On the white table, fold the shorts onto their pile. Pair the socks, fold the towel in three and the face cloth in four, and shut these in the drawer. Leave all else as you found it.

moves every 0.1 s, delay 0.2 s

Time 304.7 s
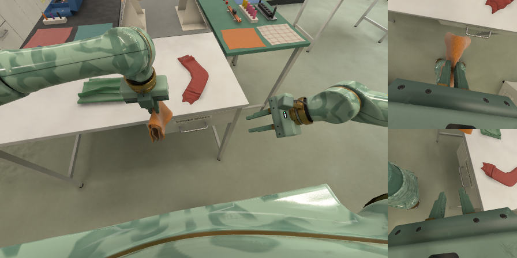C558 R545605325437574523483458589030e635545270 L470598333498599514599500513009e405544296 E490558

hold
hold
hold
hold
hold
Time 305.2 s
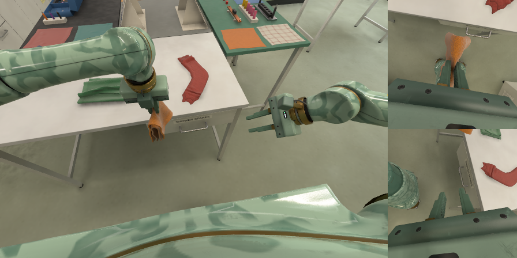C558 R545605325437574523483458589030e635545270 L470598333498599514599500513009e405544296 E490558

hold
hold
hold
hold
hold
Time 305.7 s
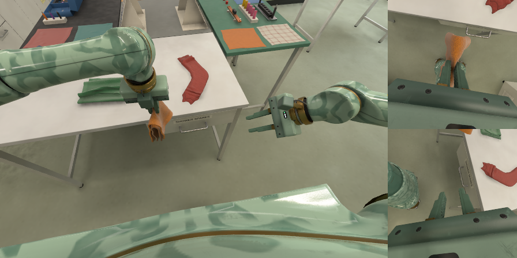C558 R545605325437574523483458589030e635545270 L470598333498599514599500513009e405544296 E490558

hold
hold
R494517500504501500500
R488533502508501499500
R485538503509502499500
